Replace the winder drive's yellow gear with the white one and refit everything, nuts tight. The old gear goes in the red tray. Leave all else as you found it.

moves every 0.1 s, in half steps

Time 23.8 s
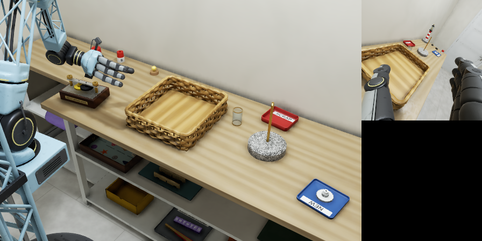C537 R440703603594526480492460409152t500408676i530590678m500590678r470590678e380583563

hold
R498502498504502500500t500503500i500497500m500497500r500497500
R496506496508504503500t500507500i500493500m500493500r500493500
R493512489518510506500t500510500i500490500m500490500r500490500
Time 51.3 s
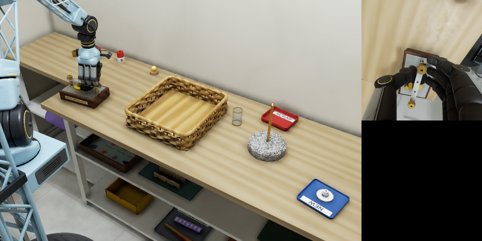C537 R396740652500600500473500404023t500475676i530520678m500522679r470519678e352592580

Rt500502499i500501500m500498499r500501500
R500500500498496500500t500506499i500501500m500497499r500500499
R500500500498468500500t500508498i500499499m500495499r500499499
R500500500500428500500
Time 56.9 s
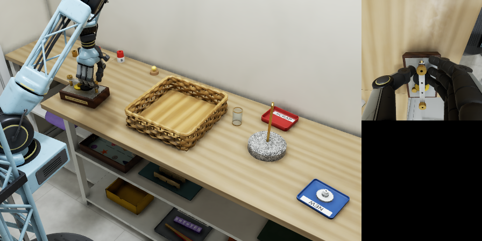C537 R396740652500600500449500414030t500473676i530525678m500526678r470525678e426604562

R500498502500602500500
R500498502500604500500
R500500500500604500500
R500500500500604500500
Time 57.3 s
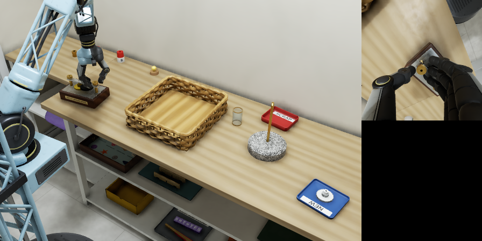C537 R396740652500600500402500478030t500473676i530525678m500526678r470525678e415598564

R500500498500604500500
R500500498500604500500
R500500500500604500500
R500500500500604500500
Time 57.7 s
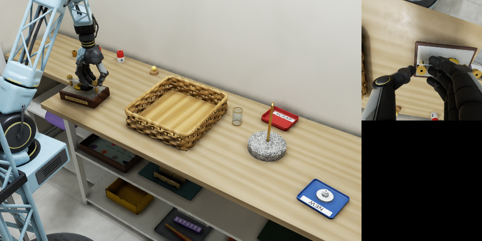C537 R396740652500600500409500541030t500473676i530525678m500526678r470525678e405594566

R500500500500602500500
R500500498500602500500e463488509
R500500500500604500500
R500500500500604500500
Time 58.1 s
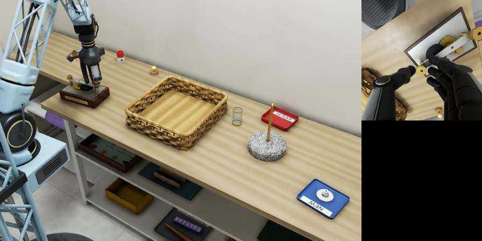C537 R396740652500600500459500591030t500473676i530525678m500526678r470525678e396591568

R500500500500604500500
R500500500500604500500
R500500498500604500500
R498500500500602500500
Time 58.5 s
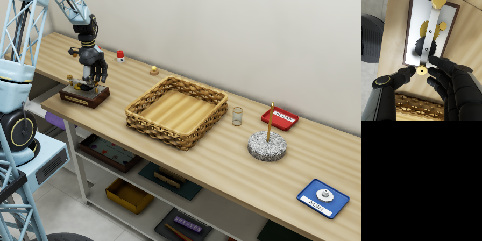C537 R396740652500600500538500592030t500473676i530525678m500526678r470525678e387589570

R500500500500602500500
R500500500500604500500
R500500498500604500500
R500502500500604500500
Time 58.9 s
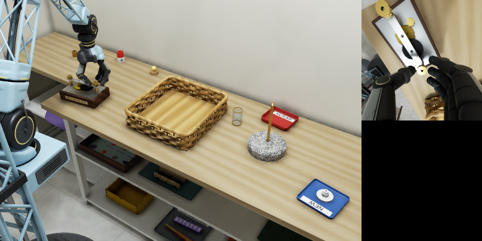C537 R396740652500600500590500544030t500473676i530525678m500526678r470525678e379588572

R500500500500604500500
R500500500500604500500
R500500500500602500500
R500502498500602500500e465502509
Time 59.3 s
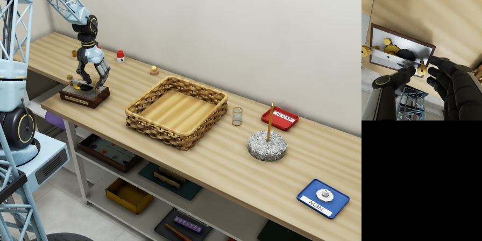C537 R396740652499600500596501473030t500473676i530525678m500526678r470525678e371588575

R500500500500604500500
R500500498500604498500
R500500500498604498500
R500502500498602500500
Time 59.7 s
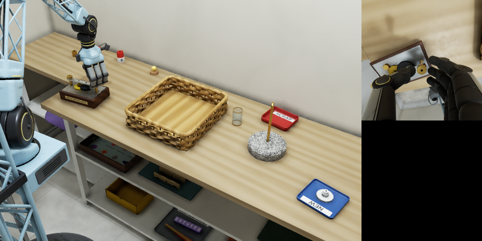C537 R396740652500600500561500421030t500473676i530525678m500526678r470525678e363589577

R500500500500604500500
R500500500500604500500m500498499
R498500500500592500500t500504500i500497500m500495499r500496500
R500502500500576500500i500496500m500495500r500495500
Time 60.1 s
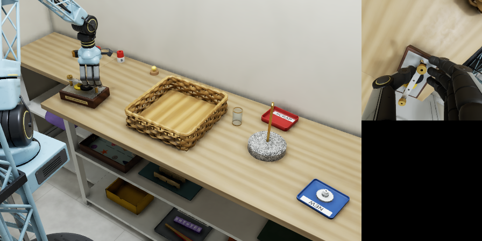C537 R396740652499600500489500401026t500474676i530524678m500523678r470524678e354591579

R502500500500550498500t500504500m500496500e484504505
Rt500504500i500496500m500496500r500495500
R500500500500504500500t500499500i500496500m500499500r500495500
Ri500496500
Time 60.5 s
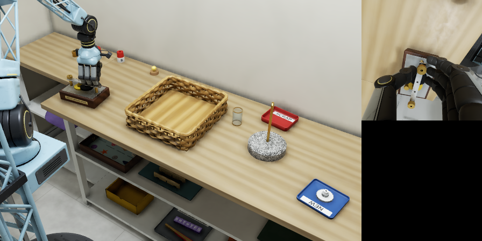C537 R396740652500600500473500404023t500475676i530519678m500522678r470518678e352591580

Rt500502500i500501500r500500499
R500500500500488500500t500505499i500501500m500497499r500500499
R500502500500450500500t500508498i500500499m500496499r500499499
R502502498500414500500
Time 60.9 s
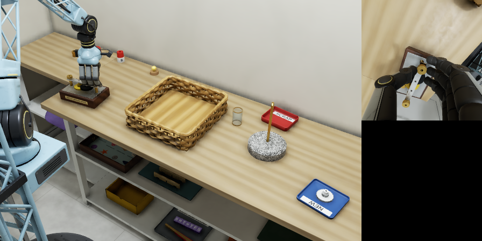C537 R396740652500600500495500400021t500477676i530519677m500521678r470517677e354591579

R502500498500396500500m500495499
R500500498500394500500i500499500
R500500498500394500500
R502500500500394500500
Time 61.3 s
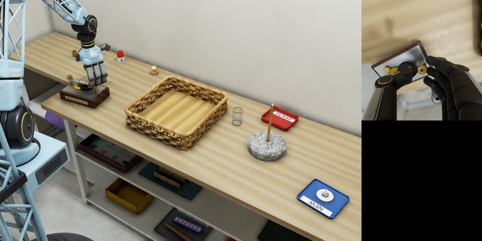C537 R396740652500600500563500423021t500477676i530518677m500521679r470516677e362589577

R502500500500394500500
R500500500500394500500m500494498
R500500500500396500500
R502500500500396500500
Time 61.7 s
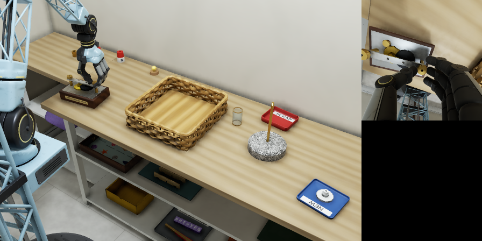C537 R396740652501600500599499485020t500478676i530518677m500522678r470516677e370588575

R502500500500394502500
R500500500500394502500
R500500500500394500500
R500500500500394500500
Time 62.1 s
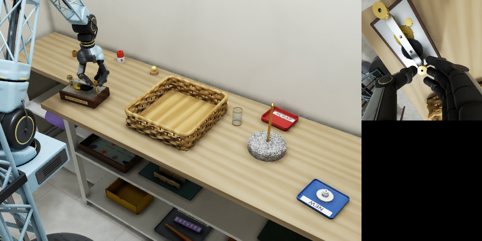C537 R396740651500600500588500548020t500478676i530518677m500522678r470516677e378588572

R500500502500394500500
R500502502500394502500e549506488
R500500502500394502500
R500500500500394500500
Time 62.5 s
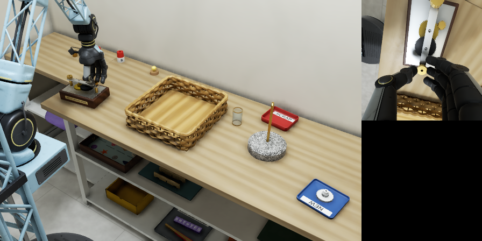C537 R396740651500600500532500595020t500478676i530518677m500521678r470516677e387589570

R498500502500394500500
R498502502500394500500
R500502502500396500500
R498500500500396500500
